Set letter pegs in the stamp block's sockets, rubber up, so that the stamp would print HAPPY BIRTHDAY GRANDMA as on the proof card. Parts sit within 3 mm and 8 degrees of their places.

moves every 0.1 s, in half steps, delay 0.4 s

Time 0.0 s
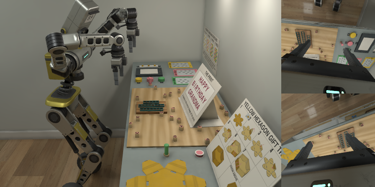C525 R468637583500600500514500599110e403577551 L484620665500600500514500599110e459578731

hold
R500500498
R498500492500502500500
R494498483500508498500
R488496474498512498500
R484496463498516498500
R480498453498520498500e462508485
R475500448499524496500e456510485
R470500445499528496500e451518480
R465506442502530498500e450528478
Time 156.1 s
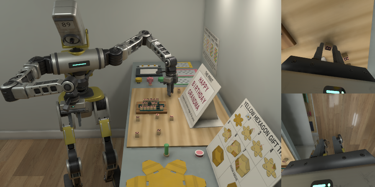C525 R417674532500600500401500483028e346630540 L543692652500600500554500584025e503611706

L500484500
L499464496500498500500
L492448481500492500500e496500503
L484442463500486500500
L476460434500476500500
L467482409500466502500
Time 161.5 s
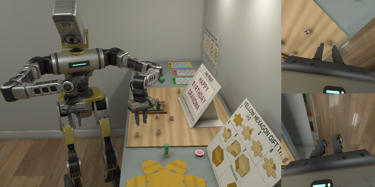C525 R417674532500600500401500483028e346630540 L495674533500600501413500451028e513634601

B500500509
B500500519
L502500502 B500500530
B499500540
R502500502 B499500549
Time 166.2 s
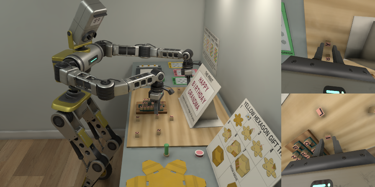C525 R517686581500600500466500406028e455633545 L574685664509600499489500401028e503632694

L500528500
L500518500
L502508498500500500488
hold
hold
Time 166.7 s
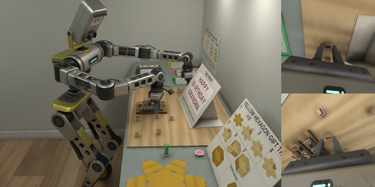C525 R517686581500600500466500406028e455633545 L574692665509600499490500401028e503635693

L500500502500500500495
L500496502
L500482500
L496464499
L479448488
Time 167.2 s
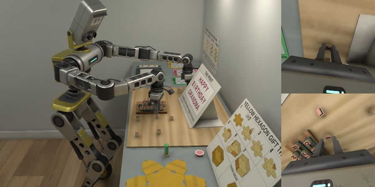C525 R517686581500600500466500406028e455633545 L574693664509600499489500401019e503635692

L457442472500498500500
L431458453
L407482438500496502500
L393498429
L388500425498496502500
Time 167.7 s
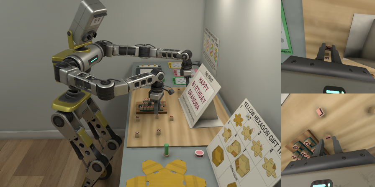C525 R517686581500600500466500406028e455633545 L570682661509600499490500401019e503633699

L388502423498496502500
L388502423500496502500
L388502423500496502500
L388502423500496500500
L388502423498496500500e504502450
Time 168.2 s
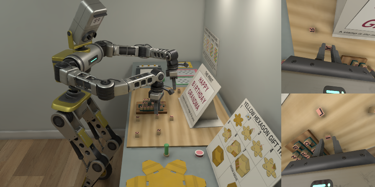C525 R517686581500600500466500406028e455633545 L542680643509600499493500400019e502637705

L388500423500496502500e504492440
L391498427500496502500e502482434
L395500430e500478431
L419502447498498500500
L448504466
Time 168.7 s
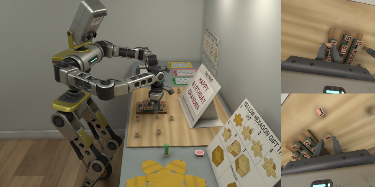C525 R517686581500600500466500406028e455633545 L512680623509600500497500400019e502638693

L476504483498498502500
L492506493
hold
L500502500
hold
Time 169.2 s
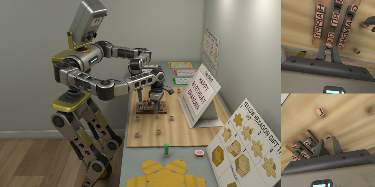C525 R517686581500600500466500406028e455634545 L493681610509600500499500400019e502636681

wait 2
R502514500 L500516500500502500500
R502526500 L500532502
R500532500 L502530502502498500500
R500526500 L502520500500494498500
R500516500 L500514498
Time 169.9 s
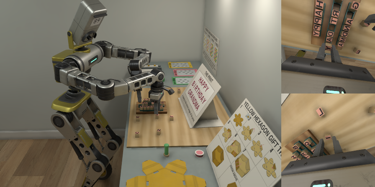C525 R517686581500600500466500406028e455634545 L493681610508600500499500400019e502637681

R500508502 L500512500500502500500
hold
R500500500 L500502500
hold
hold
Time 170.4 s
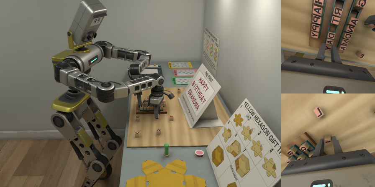C525 R518692581500600500466500406028e455637546 L493688610509600500501500400019e501640681

R500498500500500500488 L500500500500500500510
L500500500500500500509
R500500500
R500500500500500500495
L500490500
L500476502
